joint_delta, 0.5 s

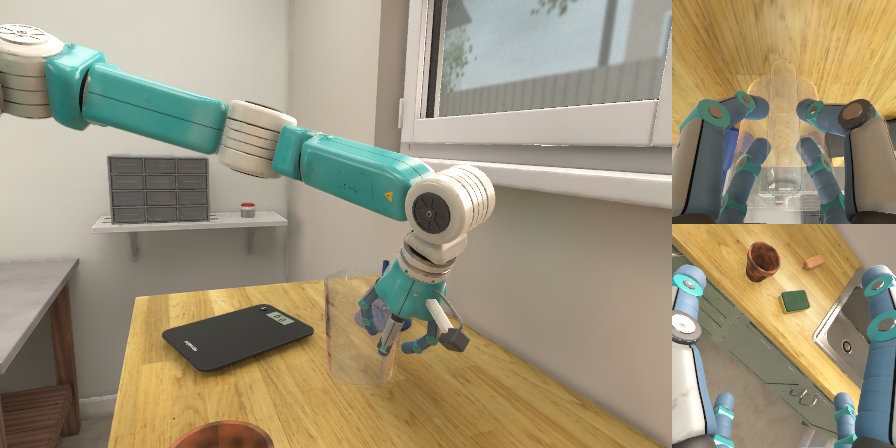R joints 43 35 -13 135 74 -90 108, 379 -94 348, 32 72 -61, 88 -47 -11, 126, tips 0 -73 123, 72 0 123, 0 72 123, -72 0 123. L joints 62 47 -62 49 -112 105 -71, 500 470 101, -37 28 -89, 6 -94 -32, 32, tips 0 21 123, 23 0 123, 0 -24 123, -23 0 123. Torso joints 606. Camera 691 -4 343, -50 85 -18, 86 51 3

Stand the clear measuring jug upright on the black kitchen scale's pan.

L505492499477500499495482t500490500i491500500m500510500r511500500
